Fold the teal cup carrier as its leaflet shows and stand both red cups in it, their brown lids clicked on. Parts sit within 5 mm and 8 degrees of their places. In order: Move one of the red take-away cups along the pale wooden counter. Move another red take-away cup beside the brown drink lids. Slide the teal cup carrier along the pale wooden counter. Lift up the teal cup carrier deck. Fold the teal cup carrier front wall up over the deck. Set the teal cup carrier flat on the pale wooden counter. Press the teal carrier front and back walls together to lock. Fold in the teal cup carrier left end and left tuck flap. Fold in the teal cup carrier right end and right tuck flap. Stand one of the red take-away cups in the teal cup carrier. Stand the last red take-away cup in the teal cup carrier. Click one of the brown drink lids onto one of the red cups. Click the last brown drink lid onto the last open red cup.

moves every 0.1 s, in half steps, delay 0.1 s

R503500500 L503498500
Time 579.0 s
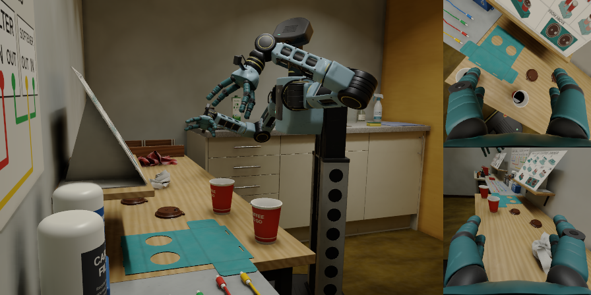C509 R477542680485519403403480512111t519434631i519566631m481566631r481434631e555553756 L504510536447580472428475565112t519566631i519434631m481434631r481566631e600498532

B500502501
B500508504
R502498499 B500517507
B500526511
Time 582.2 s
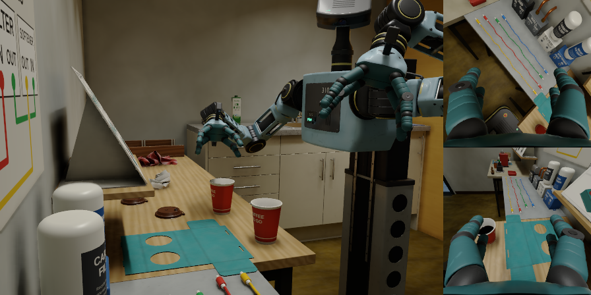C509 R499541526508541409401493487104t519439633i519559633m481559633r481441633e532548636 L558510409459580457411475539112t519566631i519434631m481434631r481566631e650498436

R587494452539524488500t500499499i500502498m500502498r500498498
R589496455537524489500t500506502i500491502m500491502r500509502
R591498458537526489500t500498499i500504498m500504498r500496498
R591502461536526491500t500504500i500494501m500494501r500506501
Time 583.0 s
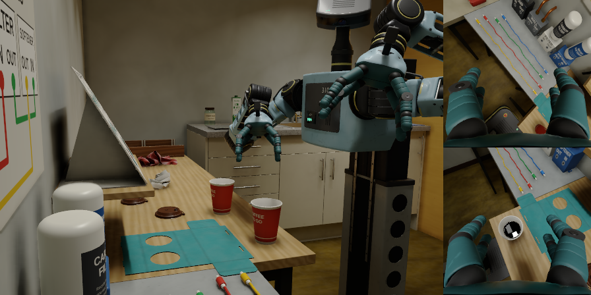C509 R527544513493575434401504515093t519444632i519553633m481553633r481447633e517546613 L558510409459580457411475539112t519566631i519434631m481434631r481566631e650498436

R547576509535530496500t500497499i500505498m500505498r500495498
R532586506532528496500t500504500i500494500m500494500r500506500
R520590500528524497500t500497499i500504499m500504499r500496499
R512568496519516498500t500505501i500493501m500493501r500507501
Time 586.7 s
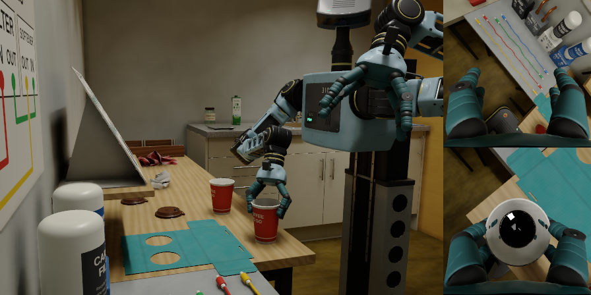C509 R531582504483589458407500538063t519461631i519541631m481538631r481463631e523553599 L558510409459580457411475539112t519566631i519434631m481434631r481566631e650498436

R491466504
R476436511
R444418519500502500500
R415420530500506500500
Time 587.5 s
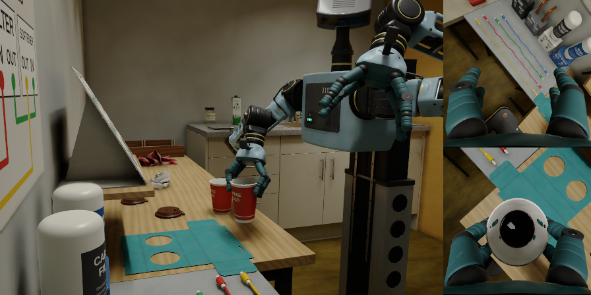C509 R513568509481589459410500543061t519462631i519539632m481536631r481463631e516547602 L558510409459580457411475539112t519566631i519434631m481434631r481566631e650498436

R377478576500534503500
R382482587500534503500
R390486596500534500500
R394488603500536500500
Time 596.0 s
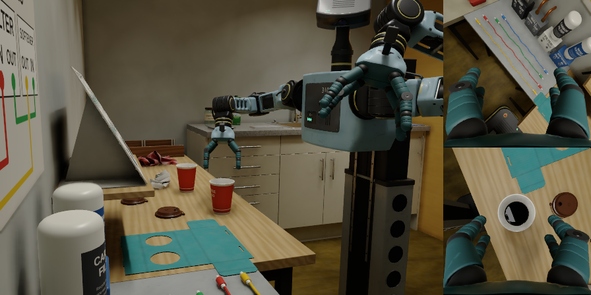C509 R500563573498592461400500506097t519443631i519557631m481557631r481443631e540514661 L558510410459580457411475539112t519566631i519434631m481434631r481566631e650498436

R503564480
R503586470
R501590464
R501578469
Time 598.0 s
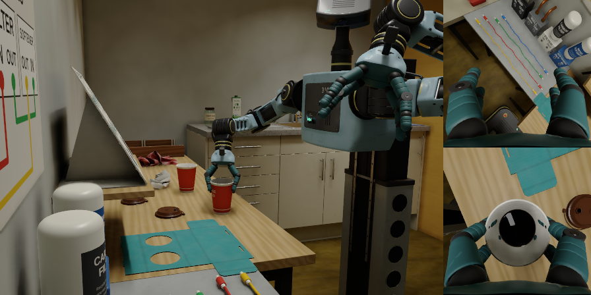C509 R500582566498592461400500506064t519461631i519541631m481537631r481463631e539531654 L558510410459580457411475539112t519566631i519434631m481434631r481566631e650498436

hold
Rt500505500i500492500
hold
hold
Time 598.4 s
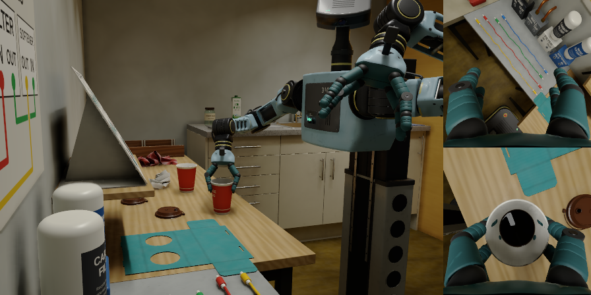C509 R500582566498592461400500506062t519461631i519540631m481536631r481464631e539531654 L558510410459580457411475539112t519566631i519434631m481434631r481566631e650498436

R496472505
R489444508500504500500
R473426518500516500500
R456422528500530500500
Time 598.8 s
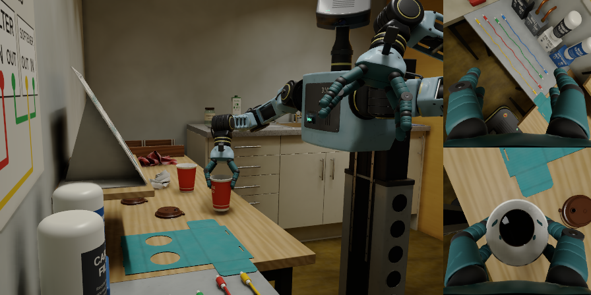C509 R499577567497592461400500507061t519461631i519539631m481536631r481464631e538529655 L558510410459580457411475539112t519566631i519434631m481434631r481566631e650498436

R441434537500540500500
R428450544500544500500
R421466548500546500500
R416476548500546500500
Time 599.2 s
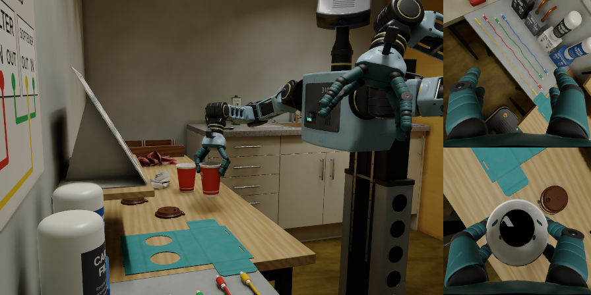C509 R489568572489592462404500528061t519462631i519539631m481536631r481464631e537524656 L558510410459580457411475539112t519566631i519434631m481434631r481566631e650498436

R413484548501546502500
R412492546501546502500
R410500543501546502500
R409508542500548503500
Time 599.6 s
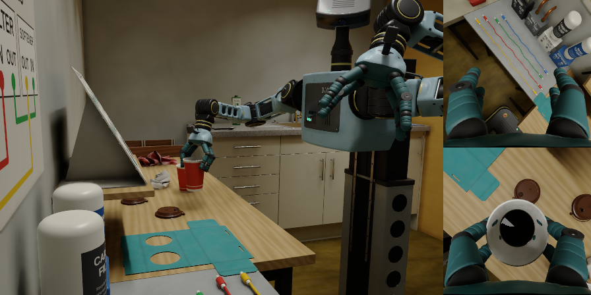C509 R474565580480592466414501551061t519462631i519539631m481536631r481464631e536525655 L558510410459580457411475539112t519566631i519434631m481434631r481566631e650498436

R409514539500548503500
R411522535500548503500
R416534531501546502500
R423546528501544502500
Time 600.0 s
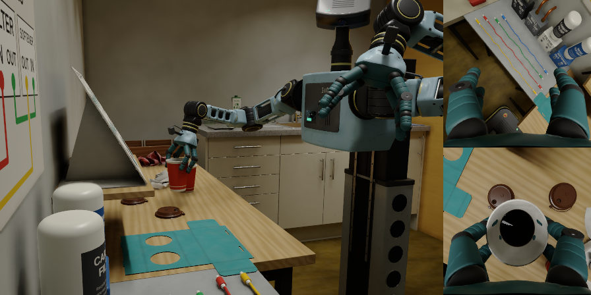C509 R459568586472592472431501572061t519462631i519539631m481536631r481464631e532529651 L558510410459580457411475539112t519566631i519434631m481434631r481566631e650498436

R441556522501532502500
R462560516
R482544509
R494526505
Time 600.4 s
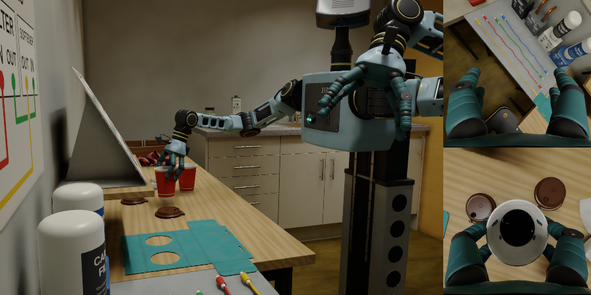C509 R449577589469592478444501583061t519462631i519539631m481536631r481464631e529534646 L558510410459580457411475539112t519566631i519434631m481434631r481566631e650498436

hold
R501502502501502502500
hold
hold
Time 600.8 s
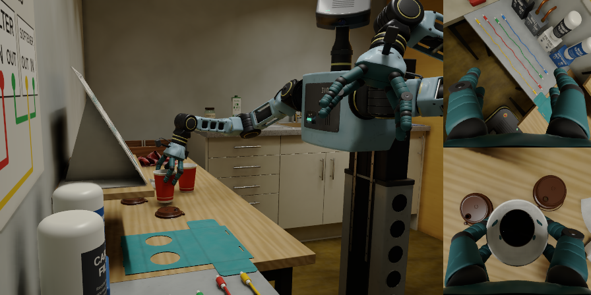C509 R449579590468592478445500583061t519462631i519539631m481536631r481464631e529535645 L558510410459580457411475539112t519566631i519434631m481434631r481566631e650498436

hold
R503506500
R503512500
R502516499
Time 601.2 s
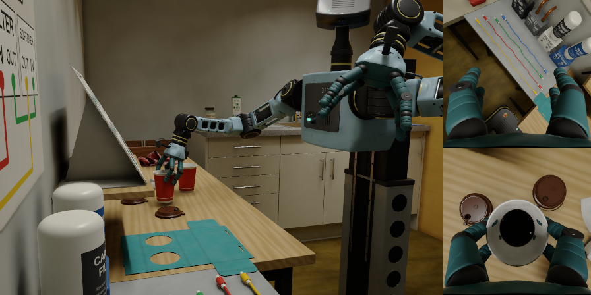C509 R449580590467592479445500583061t519462631i519539631m481536631r481464631e529535645 L558510410459580457411475539112t519566631i519434631m481434631r481566631e650498436

R502516499t500503500i500495500m500495500r500504499
Rt500501500i500498500m500498500r500501500
Rt500499500i500501500m500501500r500499500
Rt500497500i500503500m500503500r500497500
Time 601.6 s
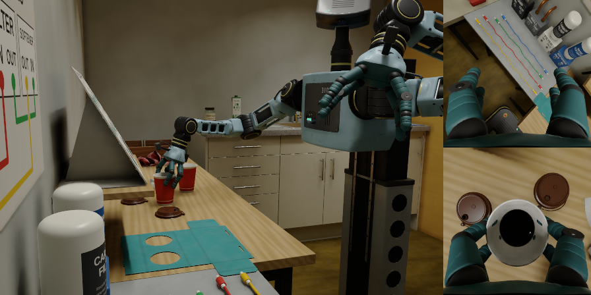C509 R449582589467592479445500583062t519461631i519539631m481536631r481463631e529536645 L558510410459580457411475539112t519566631i519434631m481434631r481566631e650498436

Rt500495500i500505500m500505500r500495500
R501500502t500483500i500517500m500520500r500482500
Rt500485500i500518499m500518500
Rt500490500i500510500m500513500
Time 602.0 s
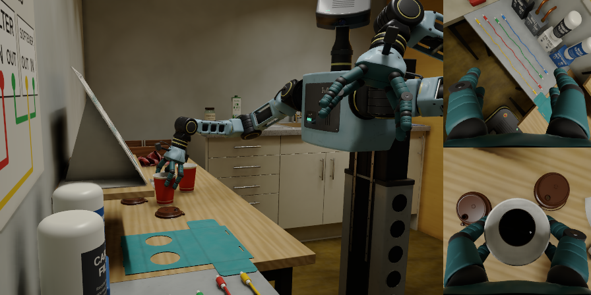C509 R449583589467592479445500583083t519450631i519549632m481547632r481453632e530536645 L558510410459580457411475539112t519566631i519434631m481434631r481566631e650498436

Rt500498500r500495499
Ri500499500
hold
hold
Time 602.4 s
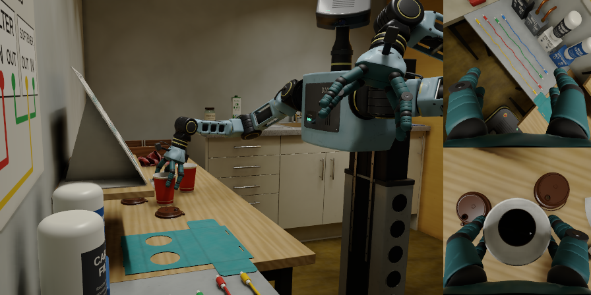C509 R449583589467592479445500583095t519445631i519556631m481555631r481445631e530536645 L558510410459580457411475539112t519566631i519434631m481434631r481566631e650498436

R517456512 L487508512515496504500t500497501i500505502m500505502r500495502
R533412520 L471518525530492507500t500489504i500517505m500517505r500483505
R545380523 L458524534542488509500t500495500i500504500m500504500r500496500
R550374513500502500500 L455526537546488508500i500501498m500501498r500499498
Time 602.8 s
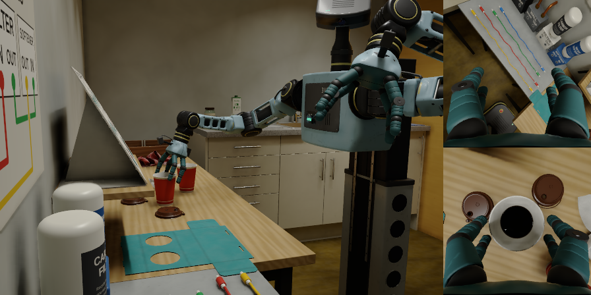C509 R451575591467592479445499584094t519445631i519555631m481555631r481445631e531534647 L555512412458583464411470534102t519560633i519442634m481442634r481558634e648498435

R546398468500506500500 L453528538548486507500t500501498i500497497m500497497r500503497
R541432419499508498500 L453530538548486504500t500498499i500500498m500500498r500500498
R534466379499510498500 L452530536550486503500t500496499i500503499m500503499r500497499
R527486359500510500500t500501500r500502500 L451530537548486501500t500496500i500504500m500504500r500496500
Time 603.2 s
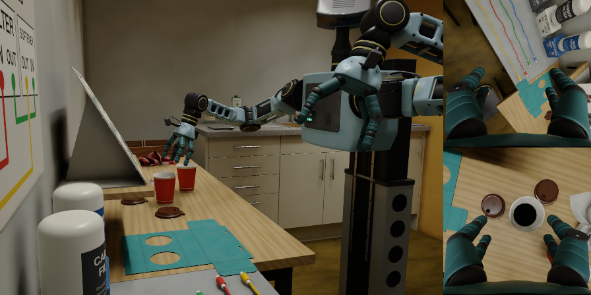C509 R458560585466592480448500585094t519445631i519555631m481555631r481445631e530529650 L547517418457589483410460517101t519558631i519441631m481441631r481559631e642497430

R524500353500512500500i500499500m500499500r500501500 L451530537550486500500t500496500i500505500m500505500r500495500
R524510353498512501500i500500499m500500499 L452528539549486498500t500495501i500508502m500508502r500492502
R526518352498512501500t500504501i500494501m500494501r500507501 L453528538548484497500t500481501i500528501m500528501r500472501
R526524355498510504500t500502500i500498500m500498500r500502500e458530389 L453528538548484494500t500496500i500504500m500504500r500496500
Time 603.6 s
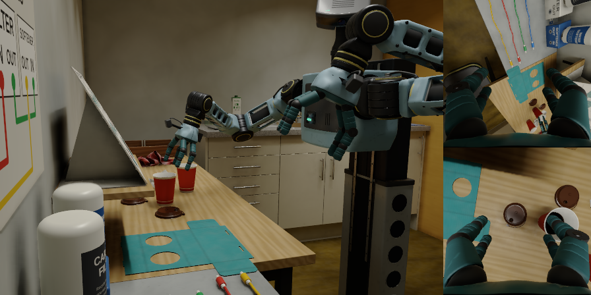C509 R462560562465592482454500589093t519446631i519555631m481555631r481446631e520537634 L539522424458591505409458498088t519552632i519448632m481448632r481552632e635498426

R527530357498510504500t500504500i500495501m500495501r500506501e467524387 L452530539547484492500t500498499i500500498m500500498r500500498
R528534358498510504500t500501500i500499500m500499500r500499500e474520387 L452530539548486491500t500495499i500505498m500505498r500495498
R528538358497510502500t500503500i500495500m500495500r500505500 L452530539547486489500t500484499i500521498m500521498r500479498
R529540360497510502500t500501500i500499500m500499500r500499500 L452530539546486488500t500496500i500503500m500503500r500497500
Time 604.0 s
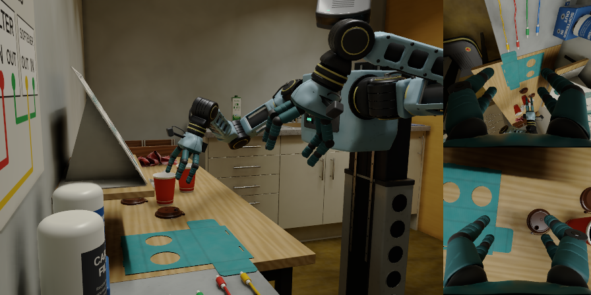C509 R466565538463592484459499591085t519449631i519551632m481551632r481450632e515541616 L530527431461588526408465480068t519543631i519458631m481458631r481542631e627499422

R529544360498512501500t500503500i500496500m500497500r500504500 L452530539546486485500i500496500m500496500r500504500
R529548363497512502500t500499500i500501500m500501500r500499500 L451530542546486485500t500503500i500494500m500494500r500506500
R529554365497510502500t500503500i500495500m500495500r500506500e512500380 L451530542545488483500
R528560368498510504500t500500499i500501500m500501500r500500499 L455528539542488483500
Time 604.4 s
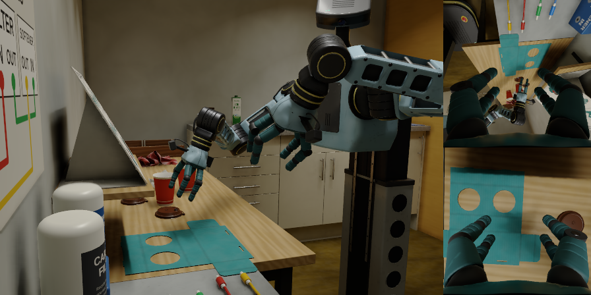C509 R471573515462591487466499594081t519451631i519548632m481549632r481452631e514544595 L522532437465582546408480465062t519540631i519461631m481461631r481539631e618501419

R527572379498508504500t500504500i500495500m500495500r500505500 L467520530530492487500
R524582396497506502500t500499500i500501500m500501500r500498500 L482510516
R516564432t500499500m500501499
R510536467t500499500r500497500
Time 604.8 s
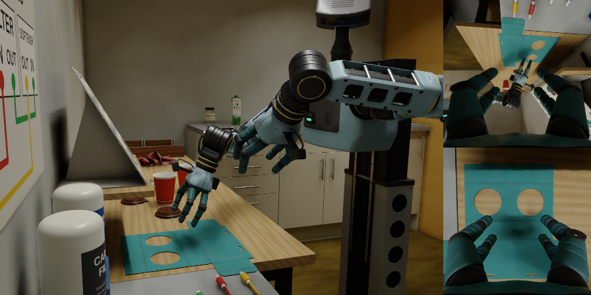C509 R475584496460591488470499595077t519452631i519546632m481547632r481454631e518543577 L517535441468576557409493459061t519539631i519462631m481462631r481538631e610503418

R506516491498500501500
hold
hold
hold
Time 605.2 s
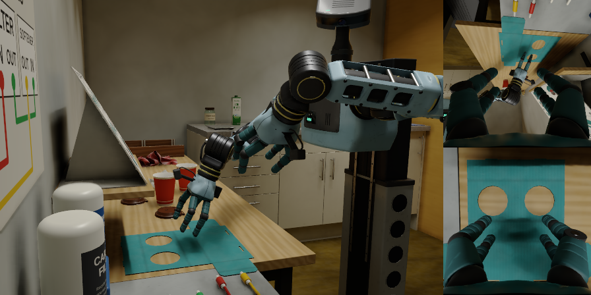C509 R476587493459591488471499596079t519452631i519548632m481548631r481452631e521543573 L517535441468575557409493459061t519539631i519462631m481462631r481538631e610504418

hold
L502498503
L504496505
hold
R500498503
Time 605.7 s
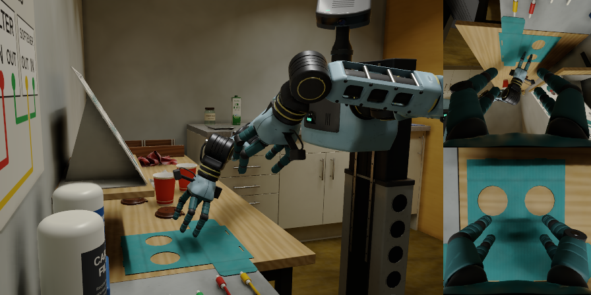C509 R476587493459591488470499596079t519452631i519548632m481548631r481452631e521543573 L517535441468575557409493459061t519539631i519462631m481462631r481538631e610504418

hold
hold
R501528502
R500554500
R500562500
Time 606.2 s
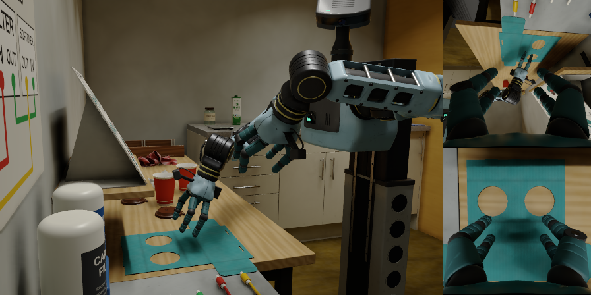C509 R475588493459591488471500596079t519452631i519548632m481548631r481452631e521544573 L517535441468575557409493459061t519539631i519462631m481462631r481538631e610503418

R500550500
R501534502
R504522502
R506510508
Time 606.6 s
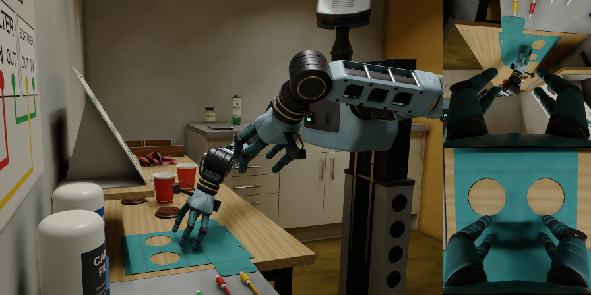C509 R475597493459591488471499596079t519452631i519548632m481548631r481452631e523545572 L517535441468575557409493459061t519539631i519462631m481462631r481538631e610503418

R512508516500502500500e496506515
R520506530
R530506543
R537506555m500500501 L501498504
